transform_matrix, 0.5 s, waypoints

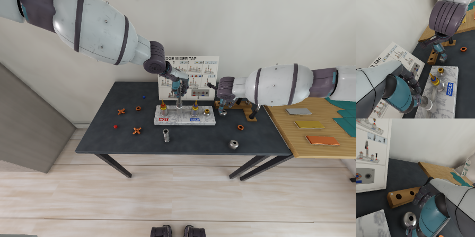R 739 -291 853, 1 -1 -100, 63 -77 2, 60, tips 21 18 153, 34 98 154, 9 99 155. L 715 4 981, 0 1 -100, -72 70 1, 5, tips 22 -47 152, 33 -70 153, 8 -75 153. Base. Head 1 52. Camera 202 3 1408, 62 1 -78, 2 -100 0
right matrix: 0.773 0.634 0.013 0.739 0.634 -0.773 -0.014 -0.291 0.001 0.020 -1.000 0.853; gripper: 0.060; thumb: 0.021 0.018 0.153; index: 0.034 0.098 0.154; middle: 0.009 0.099 0.155
left matrix: -0.697 -0.717 -0.001 0.715 -0.717 0.697 0.009 0.004 -0.006 0.007 -1.000 0.981; gripper: 0.005; thumb: 0.022 -0.047 0.152; index: 0.033 -0.070 0.153; middle: 0.008 -0.075 0.153
base: 0.000 0.000 0.000
head: 0.017 0.901

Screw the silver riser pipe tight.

right matrix: 0.773 0.634 0.012 0.740 0.634 -0.773 -0.013 -0.292 0.001 0.018 -1.000 0.851; middle: 0.009 0.098 0.155
left matrix: -0.924 -0.382 0.009 0.720 -0.382 0.924 -0.006 -0.001 -0.006 -0.009 -1.000 0.983; gripper: 0.000; thumb: 0.025 -0.074 0.140; index: 0.032 -0.062 0.149; middle: 0.008 -0.064 0.148
